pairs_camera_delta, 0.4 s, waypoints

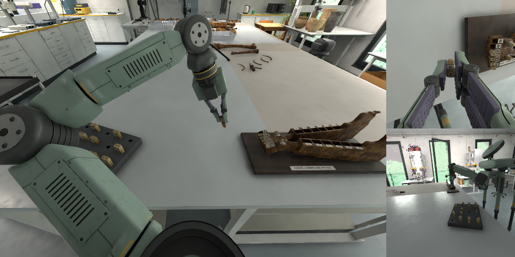R 93 -42 470, 39 67 63, 92 -23 -32, 11. Base. Head -1 43. Camera 452, 0 -73 -68

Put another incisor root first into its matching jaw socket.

position x=+118 y=+15 z=+8 rotation rx=-2.0 ry=+1.5 rz=-8.2 grip=-3
